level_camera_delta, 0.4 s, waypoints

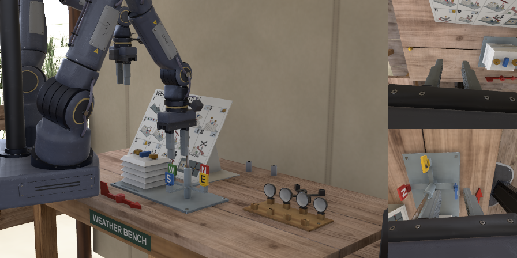R -44 374 1575, 2 100 -1, -69 0 -72, 40. L -247 218 2011, 0 100 0, 64 0 -77, 34. Base. Camera 533, 0 19 98, 100 0 0

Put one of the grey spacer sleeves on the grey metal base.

R609494513490461484500 L501500500 B500500500
